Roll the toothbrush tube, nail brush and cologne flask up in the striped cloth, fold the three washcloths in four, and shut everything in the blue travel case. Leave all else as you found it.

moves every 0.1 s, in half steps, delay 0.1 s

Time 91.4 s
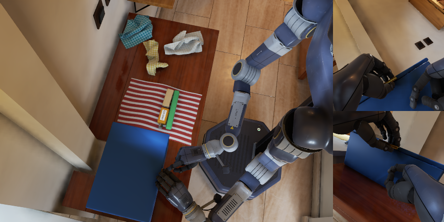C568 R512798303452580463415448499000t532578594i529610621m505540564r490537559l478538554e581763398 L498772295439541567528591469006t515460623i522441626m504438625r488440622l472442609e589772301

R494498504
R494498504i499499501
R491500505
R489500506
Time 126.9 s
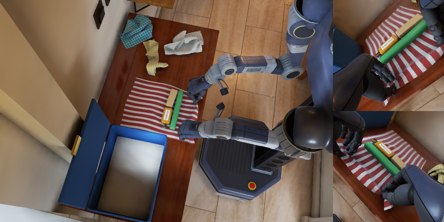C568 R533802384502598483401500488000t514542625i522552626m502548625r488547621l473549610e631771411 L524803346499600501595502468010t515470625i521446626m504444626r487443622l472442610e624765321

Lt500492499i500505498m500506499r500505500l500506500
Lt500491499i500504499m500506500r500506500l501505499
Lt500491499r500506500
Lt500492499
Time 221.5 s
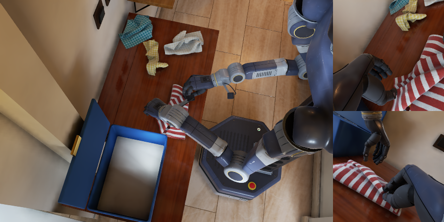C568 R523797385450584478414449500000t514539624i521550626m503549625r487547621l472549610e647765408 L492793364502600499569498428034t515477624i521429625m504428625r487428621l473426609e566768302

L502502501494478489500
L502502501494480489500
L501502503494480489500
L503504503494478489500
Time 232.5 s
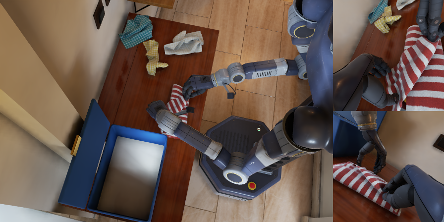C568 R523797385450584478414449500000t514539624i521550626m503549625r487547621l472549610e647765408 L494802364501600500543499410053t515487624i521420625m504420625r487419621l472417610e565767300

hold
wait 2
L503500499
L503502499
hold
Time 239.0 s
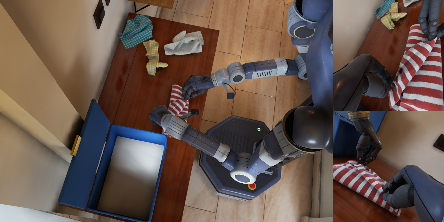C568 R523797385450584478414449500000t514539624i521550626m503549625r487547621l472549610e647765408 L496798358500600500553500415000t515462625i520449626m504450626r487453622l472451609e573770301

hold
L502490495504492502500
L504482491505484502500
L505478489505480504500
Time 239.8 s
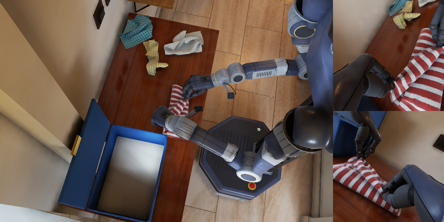C568 R523797385450584478414449500000t514539624i521550626m503549625r487547621l472549610e647765408 L497792355497600503567505426000t515461625i520449626m504450626r487453622l472451609e579771302

L518486489507478508500
L518488489507478508500
L518488489505480509500
L521494492505482509500
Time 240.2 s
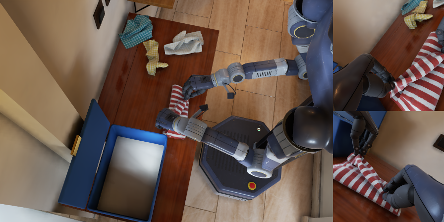C568 R523797385450584478414449500000t514539624i521550626m503549625r487547621l472549610e647765408 L500789353490599508578512438000t515461625i520449626m504450626r487453622l472451609e590772306

L523500493507484510500
L523504493507484510500
L524504491506484511500
L523506493506486511500
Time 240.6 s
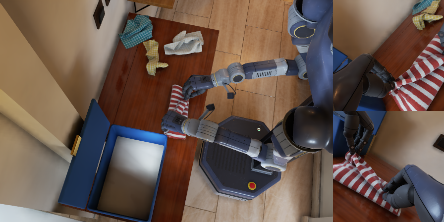C568 R523797385450584478414449500000t514539624i521550626m503549625r487547621l472549610e647765408 L505789351482598510584521450000t515461625i520449626m504450626r487453622l472451609e604771312

L523508493504486511500
L520512496504490511500
L517514497505492509500
L514514498505492509500
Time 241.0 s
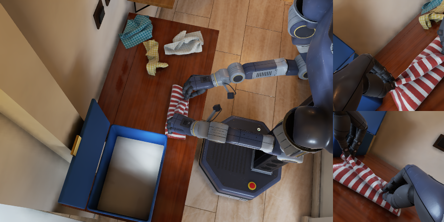C568 R523797385450584478414449500000t514539624i521550626m503549625r487547621l472549610e647765408 L509791350473595512586530459000t515461625i520449626m504450626r487453622l472451609e618767318

L514514498504494511500
L514514498505496509500
L511512496504496506500
L508510497502496505500
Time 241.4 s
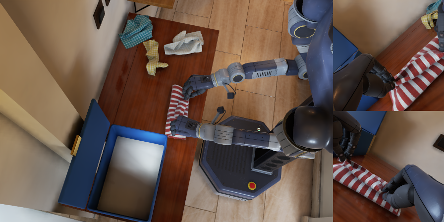C568 R523797385450584478414449500000t514539624i521550626m503549625r487547621l472549610e647765408 L511794349466593514586537465000t515461625i520449626m504450626r487453622l472451609e627763320

L507508499502498505500
L505508498502498505500
L505508498502498505500
hold
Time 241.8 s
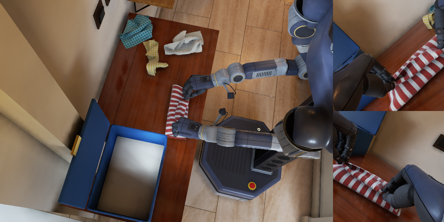C568 R523797385450584478414449500000t514539624i521550626m503549625r487547621l472549610e647765408 L512796349462591515585541467000t515461625i520449626m504450626r487453622l472451609e630761320

hold
L502500501
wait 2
R503500499 L504498500
R504500500 L507498499
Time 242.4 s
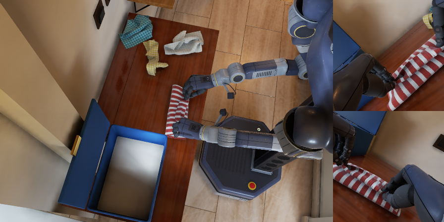C568 R523797385450584478414449500000t514539624i521550626m503549625r487547621l472549610e647765408 L513797349460591515585542468000t515461625i520449626m504450626r487453622l472451609e631760319

R505498498 L507500499
R505498498 L505500498
R505500498 L506500496
R504500500 L508500497
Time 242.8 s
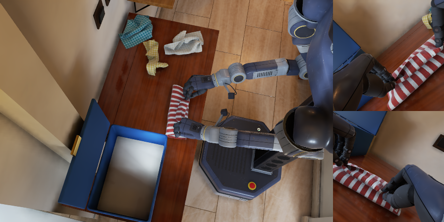C568 R524796385450584478414449500000t514539624i521550626m503549625r487547621l472549610e648765408 L514796348460591515585542468000t515461625i520449626m504450626r487453622l472451609e632760319

hold
hold
hold
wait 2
Le499504484
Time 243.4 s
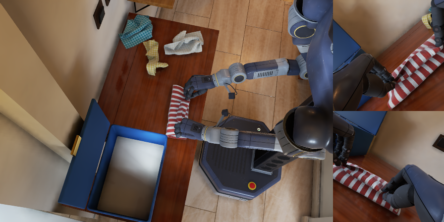C568 R524797385450584478414449500000t514539624i521550626m503549625r487547621l472549610e648764408 L515797348460591515585542468000t515461625i520449626m504450626r487453622l472451609e633759319

Le496506474
R503498499t504528487i498483492m501494496r500501500l500501500 L503498499t504471486i499517492m500508495r500499500l500498501
R505498498501500498500t503514494i500495497m501503499r500508501l499507501 L505498498t502485493i500506497m500499498r500492501l499493501
R508498497501498492500t501495499i500510500m501511500r500515501l499515501 L507498499497500497500t501504498i501491500m500487499r499485501l499484501
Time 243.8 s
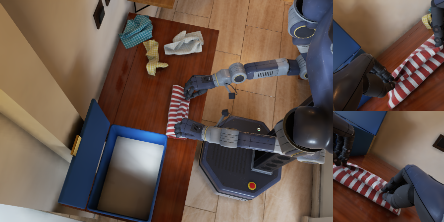C568 R524796385450584478414449500000t514540624i522550626m503549625r487547621l472550610e648764408 L515796348460591515585542468000t515461624i520448626m504450626r487453622l472450609e632760315

R505498498502496481500t501486500i500516499m501514500r500516501l500516500 L506498501495500487500t500513500i500490499m500483501r500483500l500481500
R505496498503494475500t501483502i499516500m500513500r501510499l501514499 L506496501494500480500t500516501i500484499m500486500r501489499l501488500
R505494498502494470500t500489501m500510500r501508499 L507496499491500476500t500512502i500489500r501492499l501493499
R506494496504494467500i499503500m500505500 L508496497489500475500t500504500i500494500
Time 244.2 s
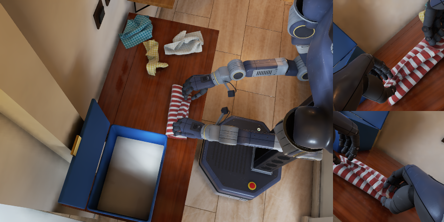C568 R526796384464591478407462496023t515528624i522566625m504564625r488564622l472568610e646765407 L517796348471595511589531466024t515472624i521435625m504433625r488436621l472432610e631761319

R508494497504494467500 L510496498491500476500m500500501
R511496496505494469500 L512496499493500477500t500499500i500501500m500501500
R512496497505496474500 L514496498492500479500m500501500
R515492496503496479500 L515492496494500484500
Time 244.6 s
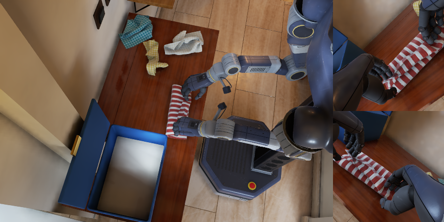C568 R529796383488597480401486491027t515526624i521568625m504568625r488568621l472570609e636769409 L520796347489599504593512465027t515474624i521432625m504432625r488432621l472430609e624764320

R515486496500496485500 L514486498496500489500
R511478496501498487500 L510478498496500489500
R503470497501498487500 L503472499498500490500
R491466500501498492500 L493466501498500495500
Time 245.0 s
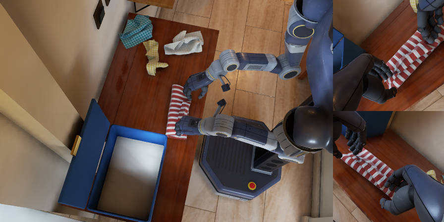C568 R531792383500598481401498489027t515526624i521567625m504568625r488568621l472570609e629771411 L522792346498600501593502465026t515474624i521433625m504433625r488432621l472430609e619767318

R481466502500498496500 L483466503
R473470505 L475472506
R468480507500500500500 L468478507
R471488506 L473486507
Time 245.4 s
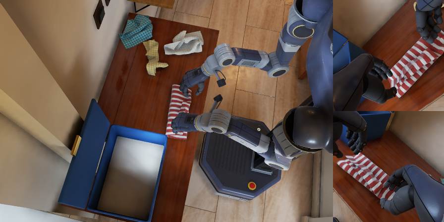C568 R527785384503598481401501488027t515526624i521567625m504568625r488568621l472570609e618773414 L518786348499600500594501465026t515474624i521433625m504433625r488432621l472430609e607771313

R486492502 L488494503
L499498502
L503498499500500500500
hold
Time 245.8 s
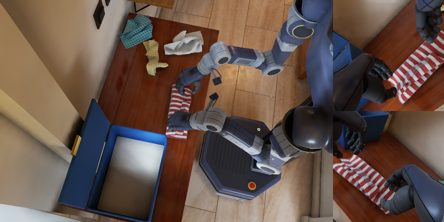C568 R524784384503598481401501488027t515526624i521567625m504568625r488568621l472570609e613773415 L515784348500600500594500465026t515474624i521433625m504433625r488432621l472430609e599772310

R502500501
R497504503499500497500 L497504501499500497500
R487510505500498489500 L493512506496498489500
R481516507500496485500 L490516508494494484500
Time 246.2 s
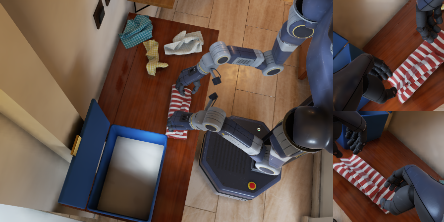C568 R523785385505598481401503488027t515526624i521567625m504568625r488568621l472570609e612773415 L514785348502600499594498465026t515474624i521433625m504433625r488432621l472430609e598772309

R479518508501496483500 L487518509495494482500
R479516508501496483500 L490518508495494482500
R479516508501496483500 L490516507494494484500
R486516507499498487500 L493516506497494488500
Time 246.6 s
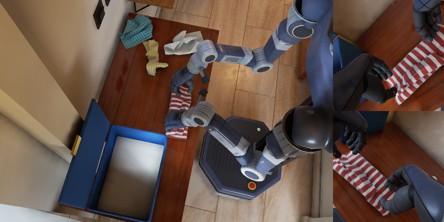C568 R518789387519597482403516484027t515526624i521567625m504568625r488568621l472570609e602771418 L512789350515599495594484470026t515474624i521433625m504433625r488432621l472430609e584772304

R497518503 L499518502
R504522500501500498500 L506520501
R509522500 L509522500
R512516499 L510516498
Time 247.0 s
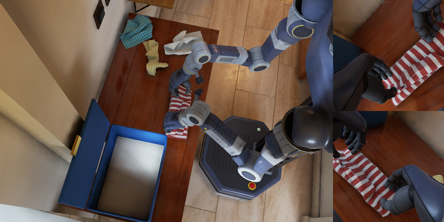C568 R517794387524595483404521484027t515526624i521567625m504568625r488568621l472570609e599771419 L512794351520598494594479472026t515474624i521433625m504433625r488432621l472430609e581772303

R515508496 L515508496
R518502495 L518502495
R520502496m500500501r499500500 L520498496
R521502497r499501501 L521498497498500499500
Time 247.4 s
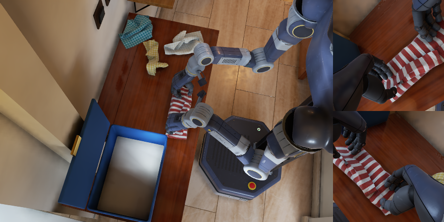C568 R520795387524596483404521484027t515526624i521567625m504567625r488567621l472570609e602771418 L515796350519598494594480472026t515474624i521433625m504433625r488432621l472430609e587772305

R522502495 L521500497
R520502494 L520500494
R520500496t500501500 L520500494
R521500497 L521500497
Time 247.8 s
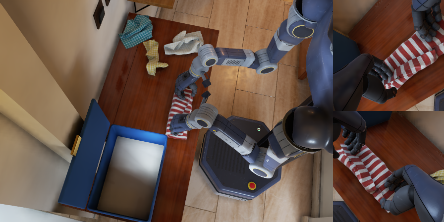C568 R524796386524596483404521484027t515526624i521567625m504567626r487568622l472570609e606772417 L519796349520598494594479472026t515474624i521433625m504433625r488432621l472430609e592773306

R520500496 L521498497
R520498496 L521498497
R520498494 L520500494
R520500496 L522500495
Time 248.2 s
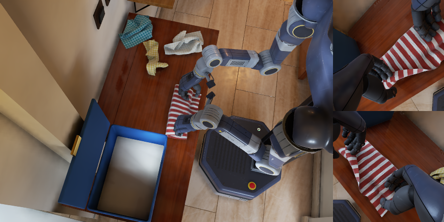C568 R529796385524596482404521484026t515527624i521567625m504567626r487568622l472570609e610772416 L523796348520598494594479472026t515474624i521433625m504433625r488432621l472430609e598772309

R520500496 L522500495
R519500498 L520502496
R517504497 L517504497
R513506495 L514506498
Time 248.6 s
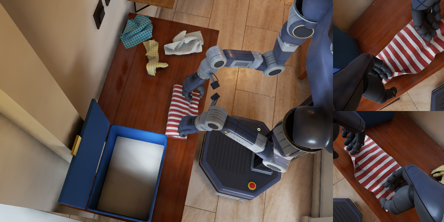C568 R533796384524596482404521484026t515527624i521567625m504567626r487568622l472570609e614773415 L528796347520598494594479472026t515474624i521433625m504433625r488432621l472430609e605771311

R512508497 L514508498
R512508497 L514508498
R512508497 L515508496
R515506496 L515506496
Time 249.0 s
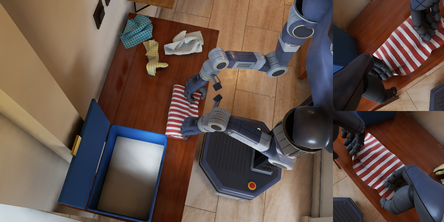C568 R535798383524595482404521484026t515527624i521567625m504567626r487568622l472570609e617773414 L530798346520598494594479472026t515474624i521433625m504433625r488432621l472430609e610770313

R517504497 L517504497
R517502497 L517502497
R517502497 L517502497e525490513
R514494498 L514496498
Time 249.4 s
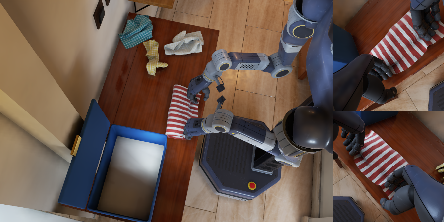C568 R538799382524595482404521484026t515527624i521567625m504567626r487568622l472570609e621772413 L534799346520598494594479472026t515474624i521433625m504433625r488432621l472430609e616768315

R512482497 L510482498
R508474497 L507472499
R505470498 L507470499
R503468499 L503470499
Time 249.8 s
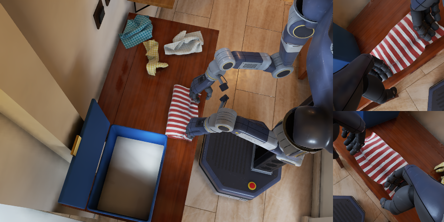C568 R540795382524596482404521484026t515527624i521567625m504567626r487568622l472570609e622772413 L536795345520598494594479472026t515474624i521433625m504433625r488432621l472430609e617768316

R493466501 L490464502
R483462503 L482462505
R480462504 L479462503
R480462504 L479462503
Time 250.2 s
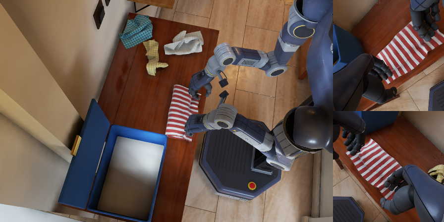C568 R538787382524596482404521484026t515527624i521567625m504567626r487568622l472570609e616773414 L533787346520598493594479472026t515474624i521433625m504433625r488432621l472430609e609770313

R483462503 L480462504
R488468503 L486470502
R495484502 L495486502
L502496501
